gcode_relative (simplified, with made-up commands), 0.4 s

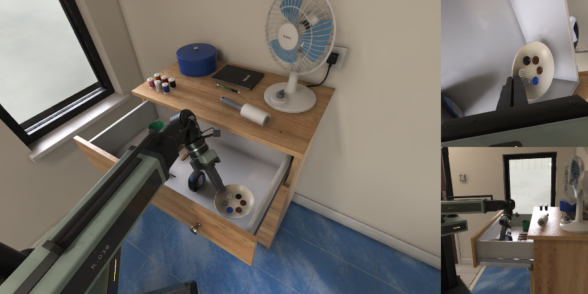R 464 326 82, 31 -53 -79, 39 -68 62, 2. Camera 395 -87 724, 13 68 -72, 97 -23 -4

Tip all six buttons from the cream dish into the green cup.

G91 G1 X-0.3 Y-0.2 Z40.9 A-0.1 B-0.1 C0.0 S0.0
